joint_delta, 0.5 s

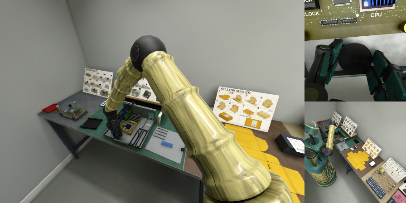R joints 121 -15 27 88 -27 -37 101, 732 152 43, 0 -1 -100, -80 -60 0, 54. Torso joints 721. Base. Head -10 35. Camera 136 -15 726, 81 -14 -57, -17 -98 0

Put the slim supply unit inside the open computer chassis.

R515506509506501489500512 B500500500 E501500
